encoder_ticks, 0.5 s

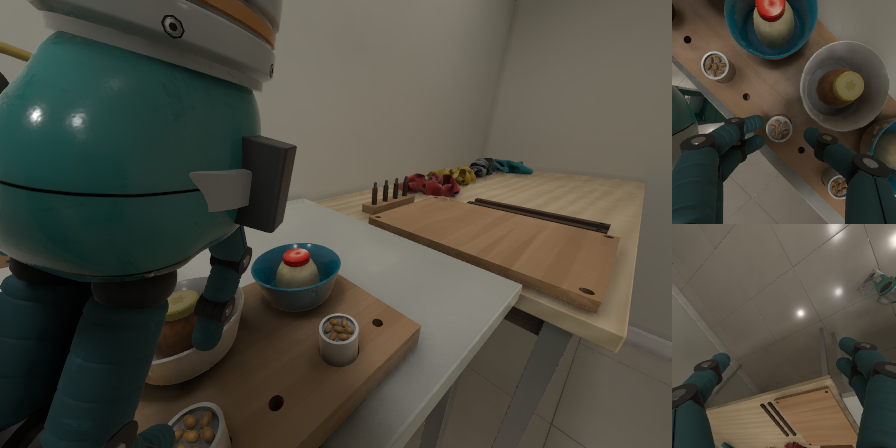R joints 62 135 -38 114 -62 89 70, 272 -503 346, 20 -17 -97, -47 85 -25, 112, tips 0 -65 145, 12 64 147, -12 63 147. L joints 108 52 -95 136 -80 80 115, 254 144 98, -7 24 -97, 97 22 -1, 40, tips 0 29 145, 12 -29 147, -12 -28 147. Torso joints 487. Base. Head 19 22. Camera 196 30 221, 88 31 -38, 33 -94 0
2753,3582,1617,3344,1344,3064,2848,112,0,-65,145,12,64,147,-12,63,147,3272,2637,964,3598,1138,2962,3353,40,0,29,145,12,-29,147,-12,-28,147,487,0,0,2048,2267,2298

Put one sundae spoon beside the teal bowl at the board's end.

2753,3584,1616,3345,1344,3064,2848,113,0,-65,145,12,64,147,-12,64,147,3276,2809,978,3641,1099,2983,3006,26,0,23,145,12,-23,147,-12,-22,147,487,0,0,2048,2266,2298
